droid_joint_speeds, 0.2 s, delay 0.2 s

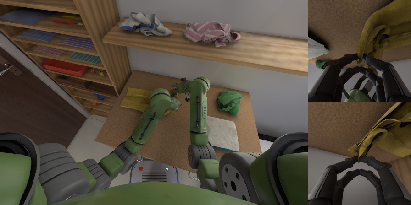R joints 2 -15 50 87 44 -99 -78, 600 -153 937, 63 22 -74, -34 94 0, 0, tips 18 -9 145, 18 7 144, -18 5 143, -18 -5 143. L joints -39 -2 28 105 40 -116 -53, 469 -125 936, 44 -39 -81, 66 75 0, 0, tips 19 9 145, 18 -7 144, -18 -5 143, -18 5 143. Torso joints 686. Base. Head 0 57. Camera 102 -1 1519, 54 0 -84, 0 -100 0

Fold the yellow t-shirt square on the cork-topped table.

[-0.25, 0.10, 0.06, -0.03, -0.16, 0.03, 0.19, 1.00, 0.000, 0.000, 0.000, 0.000, 0.000, 0.000, 0.000, 0.000, 0.000, 0.000, 0.000, 0.000, 0.30, -0.09, 0.22, 0.09, 0.39, -0.34, -0.05, 1.00, 0.000, 0.000, 0.000, 0.000, 0.000, 0.000, 0.000, 0.000, 0.000, 0.000, 0.000, 0.000, 0.000, 0.000, 0.000, 0.00, 0.00, 0.00]
